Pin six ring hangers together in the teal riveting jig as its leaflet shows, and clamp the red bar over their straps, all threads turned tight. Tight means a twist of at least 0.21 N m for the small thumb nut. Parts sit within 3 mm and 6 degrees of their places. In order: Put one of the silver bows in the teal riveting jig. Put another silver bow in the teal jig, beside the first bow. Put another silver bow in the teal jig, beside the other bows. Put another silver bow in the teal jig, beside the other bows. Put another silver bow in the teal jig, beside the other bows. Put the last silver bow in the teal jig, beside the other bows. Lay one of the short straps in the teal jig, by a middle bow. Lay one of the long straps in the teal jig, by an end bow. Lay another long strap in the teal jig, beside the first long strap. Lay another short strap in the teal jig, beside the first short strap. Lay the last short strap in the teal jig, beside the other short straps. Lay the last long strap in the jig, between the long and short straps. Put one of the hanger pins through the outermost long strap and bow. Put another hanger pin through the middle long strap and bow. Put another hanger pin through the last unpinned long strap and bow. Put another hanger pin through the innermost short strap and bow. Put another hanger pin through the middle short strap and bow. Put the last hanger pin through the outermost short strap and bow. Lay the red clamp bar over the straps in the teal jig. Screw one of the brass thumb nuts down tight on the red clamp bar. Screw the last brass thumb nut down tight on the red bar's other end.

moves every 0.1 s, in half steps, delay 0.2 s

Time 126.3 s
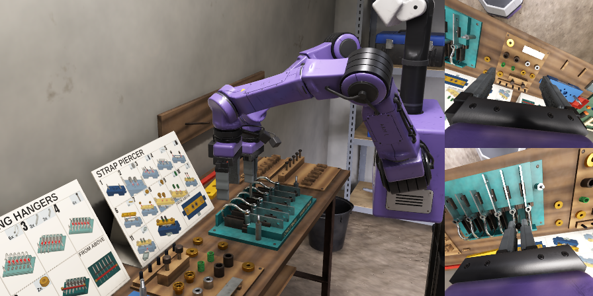C519 R519654609501600500454501411013e587557635 L503629541500600500473500404094e571551498

R497520491e488512507
R499510498e494506505
hold
hold
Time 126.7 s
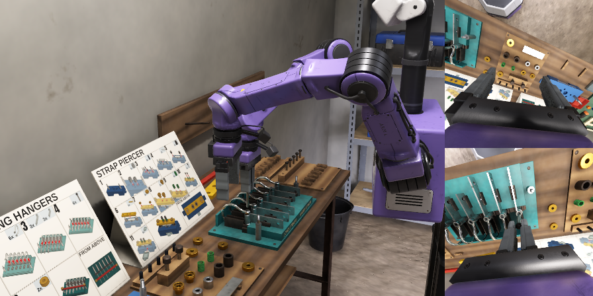C519 R518658606500600500454500411013e584561635 L503629541500600500473500404094e571551498

hold
R499506502
R499512502
R500518500
R501516498
R499516498
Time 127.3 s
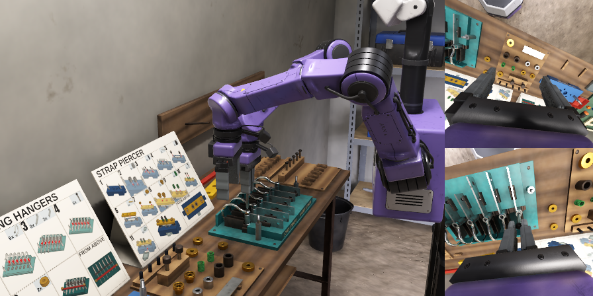C519 R518659606500600500454500411013e583561635 L503629541500600500473500404094e571551498

R499514498
R501518498
R500520500e490510507
R501526502e488514513
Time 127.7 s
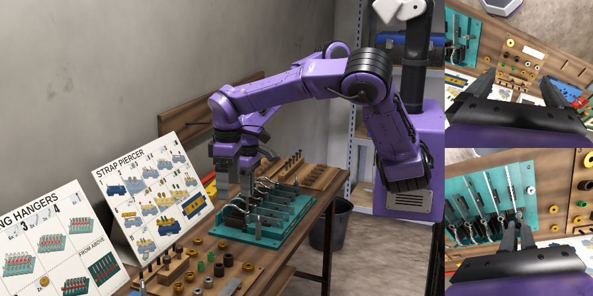C519 R517662605500600500454500411013e582563635 L503629541500600500473500404094e571551498

R501530502e485516516
R501534502e486516511
R501532502
R502532501
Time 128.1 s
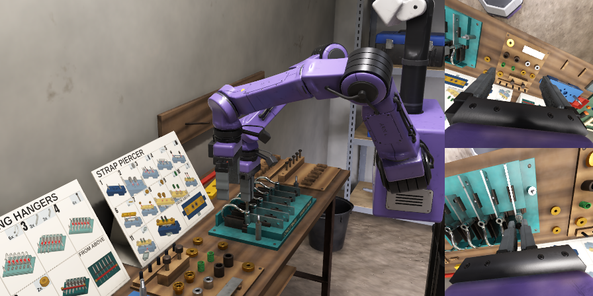C519 R518666606500600500454500411013e580565637 L503629541500600500473500404094e571551498

R502530501
R500526500
R500522500
R500514500
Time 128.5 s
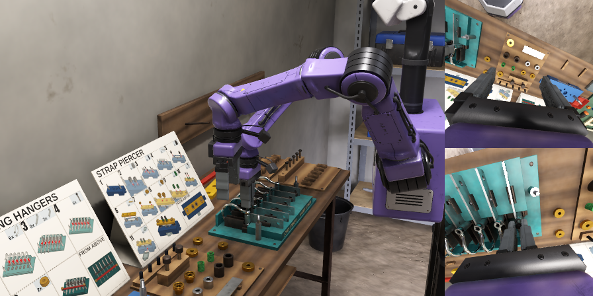C519 R518672606500600500454500411013e578567636 L503629541500600500473500404094e571550498

hold
hold
hold
R500500500500500500517
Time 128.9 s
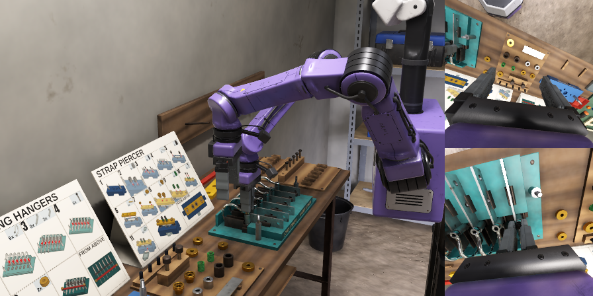C519 R518674606500600500454500411013e578568636 L503629541500600500473500404094e571550498

hold
hold
hold
R500496500
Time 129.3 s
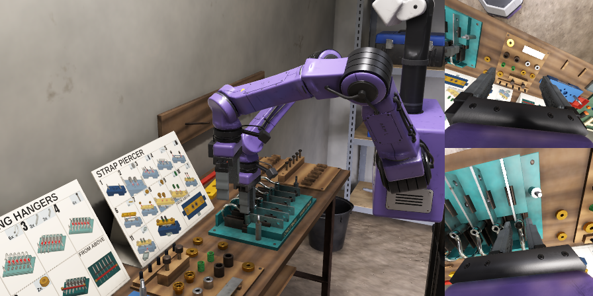C519 R518674606500600500454500411030e578568636 L503629541500600500473500404094e571550498

R501478504
R505458512
R517448542
R530454574
R542470604
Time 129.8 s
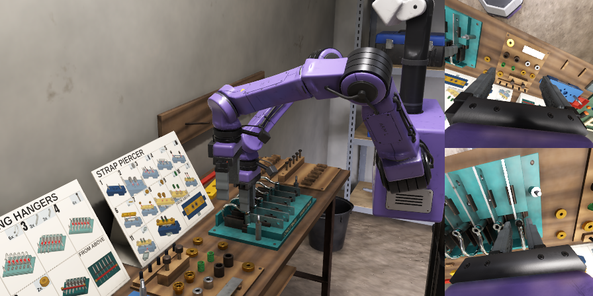C519 R518670607500600500454500411030e580565638 L503629541500600500473500404094e571550498

R549486619e542462577
R551496625e543468581
R553500626e543474579
R553500626e546478576
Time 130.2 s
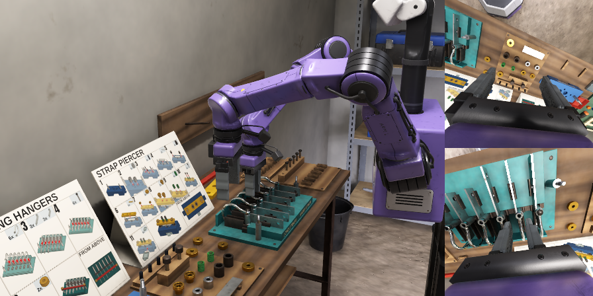C519 R525665623500600500454500411030e587558650 L503629541500600500473500404094e571551498

R553502626e549482575
R553500626e549488573
R550502627
R550500627
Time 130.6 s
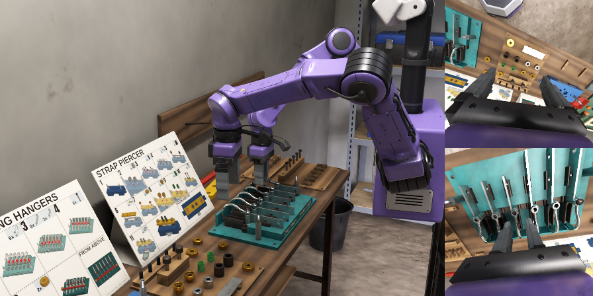C519 R533665644500600500454499411030e595554663 L503629541500600500473500404094e571551498

R550500627
R553500626
R553500626e560506564
R553500626e560512564
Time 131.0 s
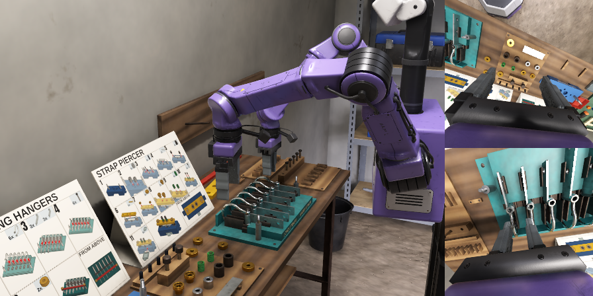C519 R541665666500600499454499411030e605554674 L503629541500600500473500404094e571551498

R550502627e561516562
R550500627
R550500627
R551500623
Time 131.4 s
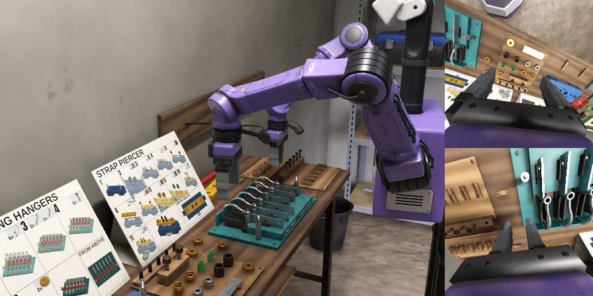C519 R550665687500600499454499411030e615556685 L503629541500600500473500404094e571551498

R549502619e550524544
R541508602
R532516582
R520522554
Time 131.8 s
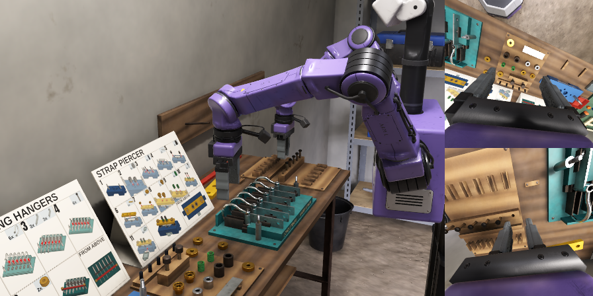C519 R558666707500600499454499411030e624560692 L503629541500600500473500404094e571551498

R511524526
R502516509
hold
hold
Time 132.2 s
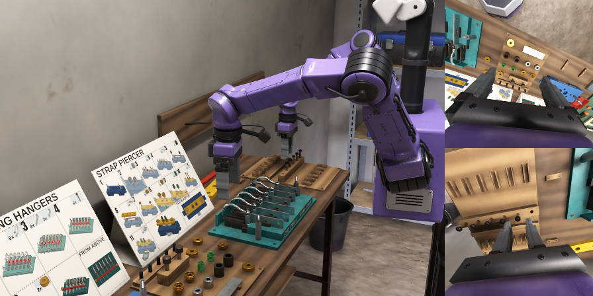C519 R562669715500600499454500411030e624563695 L503629541500600500473500404094e571551498

R500502500
hold
hold
hold
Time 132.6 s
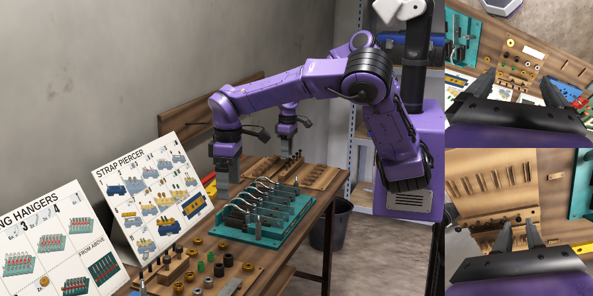C519 R561670715500600500454500411030e624563695 L503629541500600500473500404094e571551498

hold
R500518500
R500536500
R500544500
R500538500
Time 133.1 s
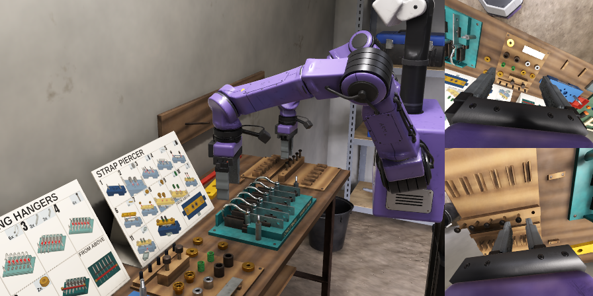C519 R562672715500600500454500411030e623564695 L503629541500600500473500404094e571551498

R500522500
hold
hold
R502500501500500500479
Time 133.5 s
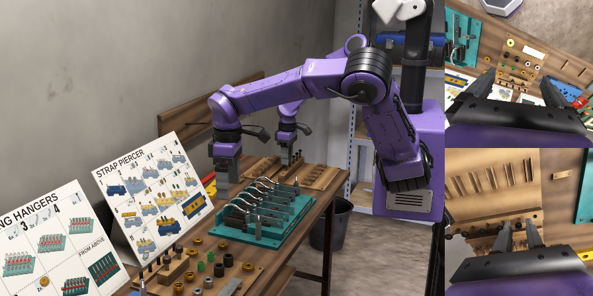C519 R561677715500600500454500411030e620566696 L503629541500600500473500404094e571551498

hold
hold
R500500500
R500496500
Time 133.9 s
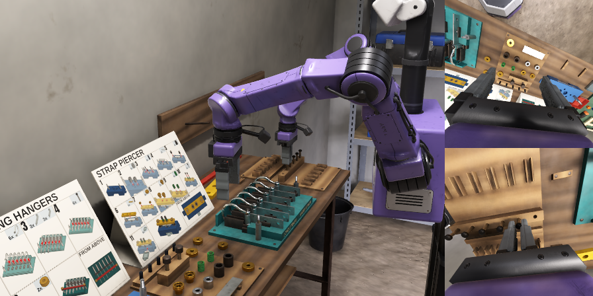C519 R562677715500600500454500411013e621566697 L503629541500600500473500404094e571551498

R500476500502500501496e515492498
R500450500502500501504e528482491
R500420500e538470484
R499402496
R492392477
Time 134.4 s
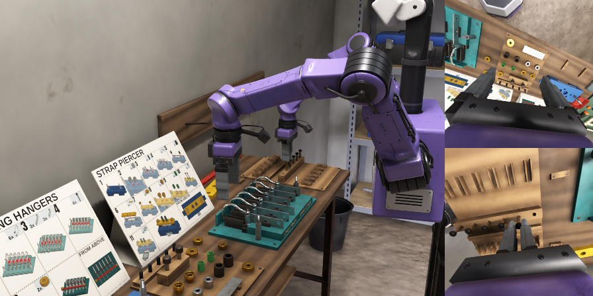C519 R561671716500600501454500411013e624563695 L503629541500600500473500404094e571551498

R483396453
R469424420498500499500
R459458392e478466456
R453486376e461474455
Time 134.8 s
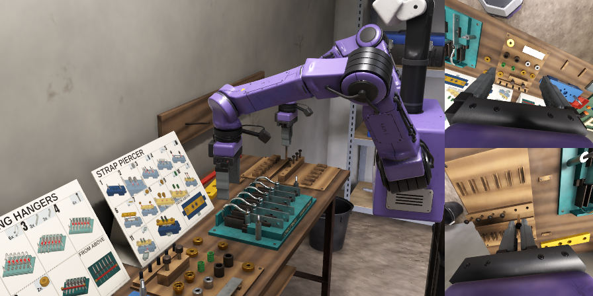C519 R559654709499600501454500411013e628555688 L503629541500600500473500404094e571550498

R449496370e453478455
R449500368e448480451
R450500366e444482448
R450500366e443486446
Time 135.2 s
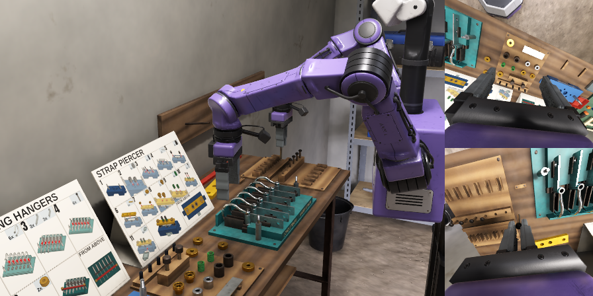C519 R551652689500600501454501411013e621551680 L503629541500600500473500404094e571551498

R450500366e442490441
R448500366e443494439
R448500366e441498437
R450502366e442502435
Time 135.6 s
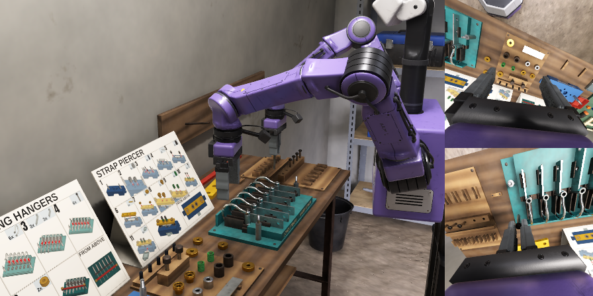C519 R543652667500600501454501411013e611549670 L503629541500600500473500404094e571551498

R450500366e443504433
R449500368e443510431
R447500368e446514430
R449500370
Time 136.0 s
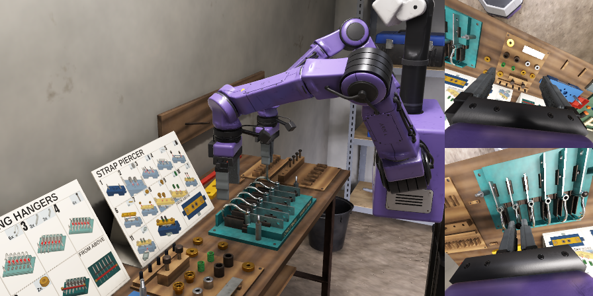C519 R534652644500600501454501411013e601549659 L503629541500600500473500404094e571550498

R451502375
R459512392
R469526416
R480532448
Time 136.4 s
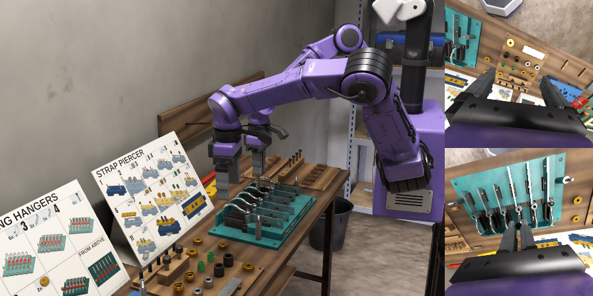C519 R526653624500600501454501411013e593552647 L503629541500600500473500404094e571551498

R489530474
R494520492
hold
hold
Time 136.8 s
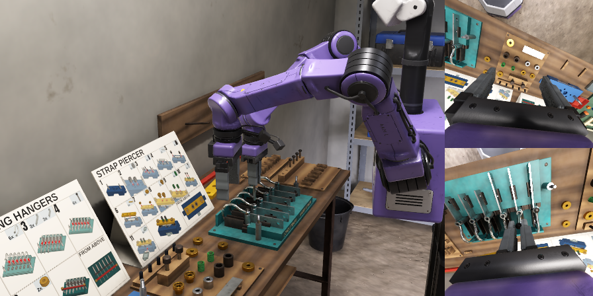C519 R524657617500600500454500411013e589556642 L503629541500600500473500404094e571551498

hold
R500506500
R499514502
R499518502
R498518499
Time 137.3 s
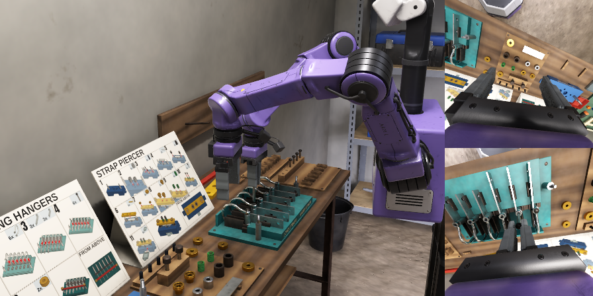C519 R523659617500600500454500411013e588556642 L503629541500600500473500404094e571551498

R499514498
R499514496
R501516498
R500522500
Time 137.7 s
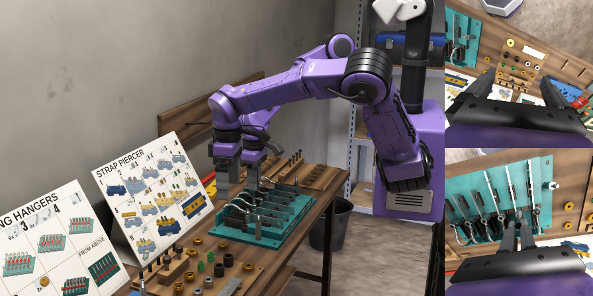C519 R523661617500600500454500411013e587557642 L503629541500600500473500404094e571551498

R501526502
R501530502
R501532502
R501534502
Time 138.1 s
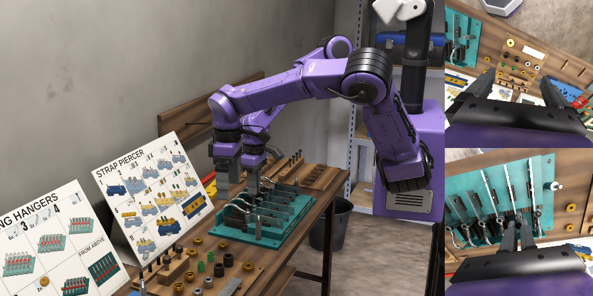C519 R523666617500600500454500411013e585559641 L503629541500600500473500404094e571551498

R502532501
R502530501
R500526500
R500524500
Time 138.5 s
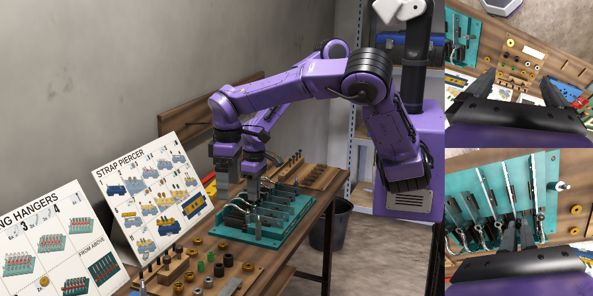C519 R523671617500600500454500411013e583561640 L503629541500600500473500404094e571551498

hold
hold
hold
R502500501
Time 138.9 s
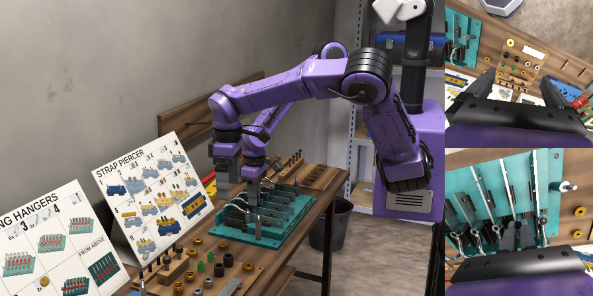C519 R523674617500600500454500411013e582563640 L503629541500600500473500404094e571551498

hold
hold
hold
R500500500500500500517
hold
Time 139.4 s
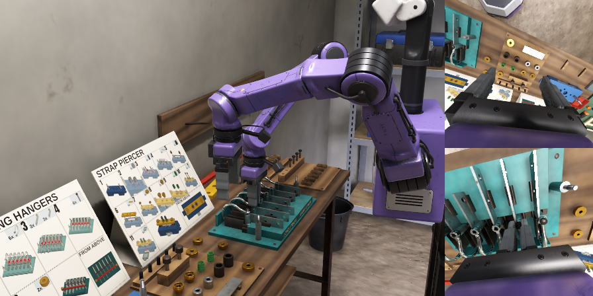C519 R523674617500600500454500411013e582563640 L503629541500600500473500404094e571551498

hold
hold
R501488502
R502464507e516482515
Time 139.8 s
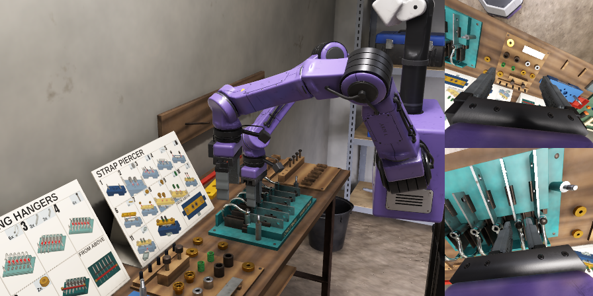C519 R523674617500600500454500411030e582563640 L503629541500600500473500404094e571551498

R512448529e528468531
R526448566
R542464600
R549482623
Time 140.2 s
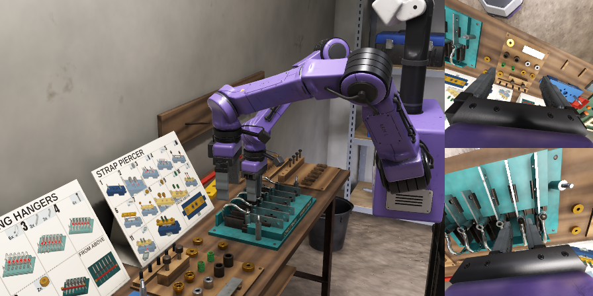C519 R525668621499600500454500411030e586559644 L503629541500600500473500404094e571551498

R553494630
R552500634
R554500635e550488579
R554500635e552492578
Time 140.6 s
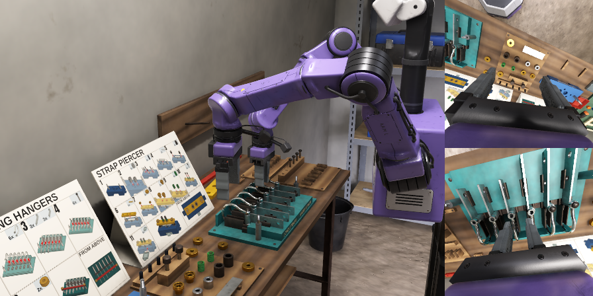C519 R533665642499600500454499411030e594553656 L503629541500600500473500404094e571550498

R556500635e555496577
R556500635e556498571
R554502635e557504569
R554500635e557508567
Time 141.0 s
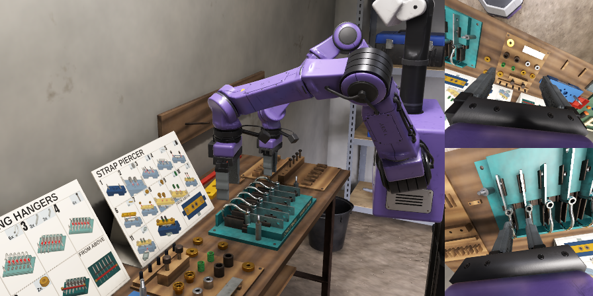C519 R542665665499600499454499411030e603552670 L503629541500600500473500404094e571551498

R554500635e559512563
R554500635e560514559
R554500637e558518557
R554500637e557522554
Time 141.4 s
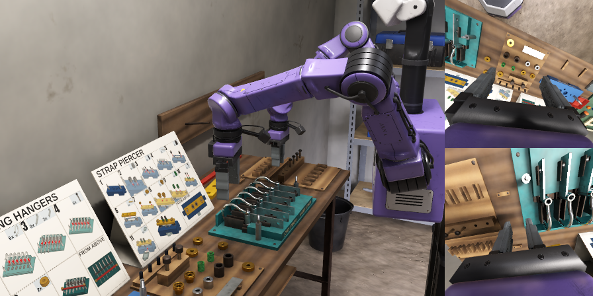C519 R551665687499600499454499411030e613554681 L503629541500600500473500404094e571551498

R554500637e554524551
R554500635e551526546
R549504623e542528542
R542512604e529530536
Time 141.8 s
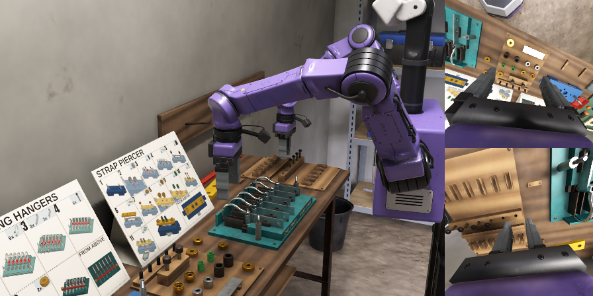C519 R560665709499600499454499411030e623558690 L503629541500600500473500404094e571551498

R531518578e515526527
R517522547e503520518
R508520521e497512512
R502514507e494506505
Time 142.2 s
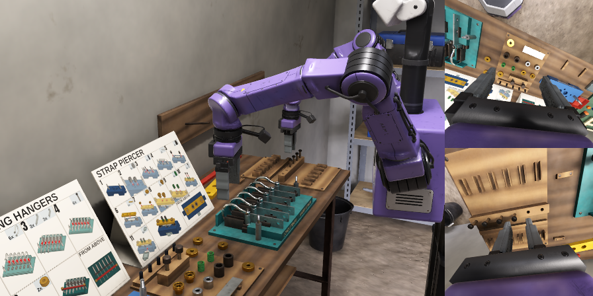C519 R566668724499600499454499411030e627563696 L503629541500600500473500404094e571551498

Re498502501
hold
hold
hold
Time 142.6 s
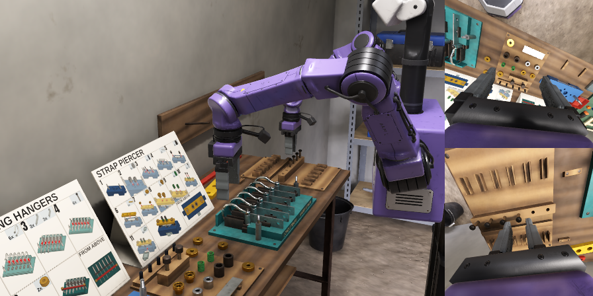C519 R566670724500600500454500411030e627564696 L503629541500600500473500404094e571551498

R500520500
R498538499
R498546499
R498538499
R500522500
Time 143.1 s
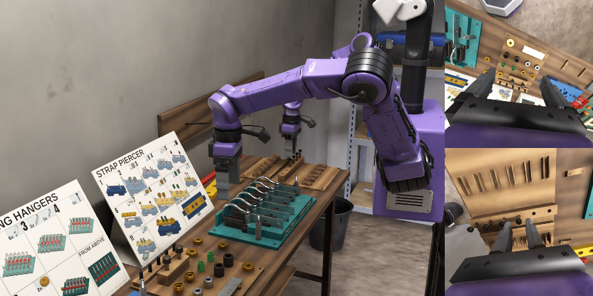C519 R566674724500600500454500411030e624565697 L503629541500600500473500404094e571551498

hold
hold
R502500501500500500479
hold
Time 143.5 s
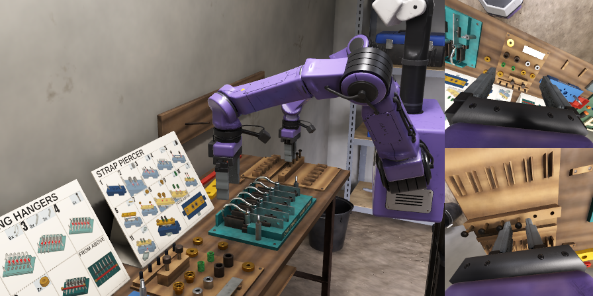C519 R566677724500600500454500411030e623567698 L503629541500600500473500404094e571551498

hold
hold
R500496500500500500496
R500478500500500500504
R500452500
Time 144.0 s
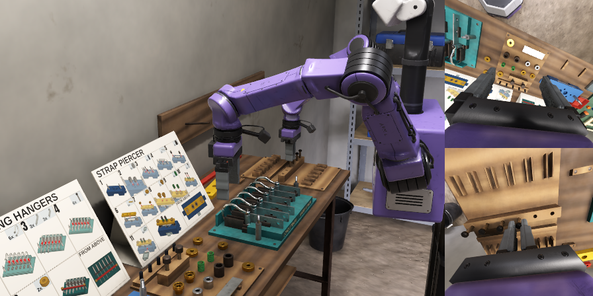C519 R566677724500600500454500411013e624567698 L503629541500600500473500404094e571551498

R500422500e531468480
R499402496e535462473
R494392479e533456466
R483396458e523454457
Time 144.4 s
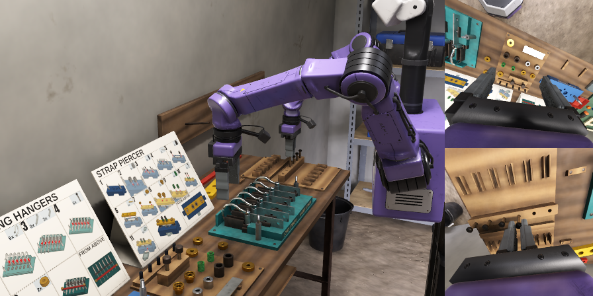C519 R566669725499600500454500411013e628562695 L503629541500600500473500404094e571551498

R470424424e503456453
R460456396e483462453
R453484376e468466453
R450496371e459472455
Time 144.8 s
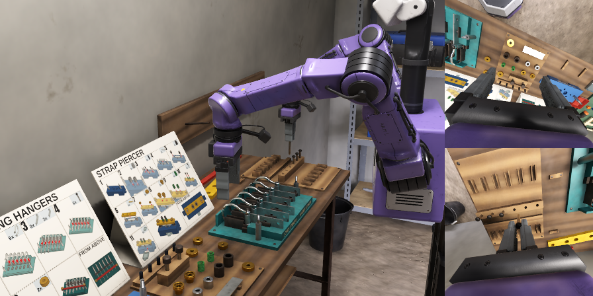C519 R563653717499600500454500411013e629555688 L503629541500600500473500404094e571551498

R451500369e455476453
R451500369e454480451
R451502369e450482450
R451500369e449486447
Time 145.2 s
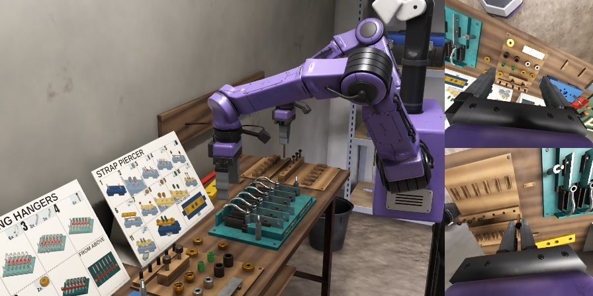C519 R555652696500600500454500411013e622550679 L503629541500600500473500404094e571551498

R449500368e447488445
R449500368e448492443
R449500368e447496441
R449500368e445498438
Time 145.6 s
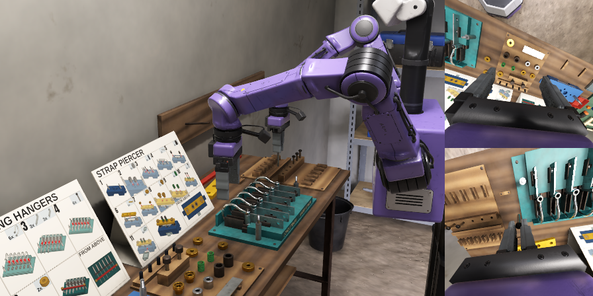C519 R547652674500600501454501411013e613548670 L503629541500600500473500404094e571551498

R449500370e446502436
R451500369e446506436
R450500373e450510435
R453502378e452514436
